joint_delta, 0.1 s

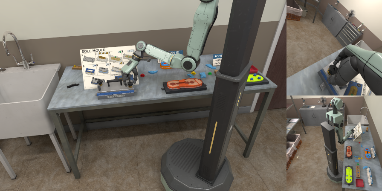R joints -8 3 101 32 -85 -59, 496 179 97, 0 0 -100, 35 94 0, 29, tips 20 23 149, 20 90 150, 8 52 89, -13 48 80. Torso joints 791. Base. Camera -354 1068 825, 53 -63 -57, -79 -62 -4

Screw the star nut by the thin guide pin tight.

R499499503499500501499t500500500i500500500m500500500r500500499 B500500500
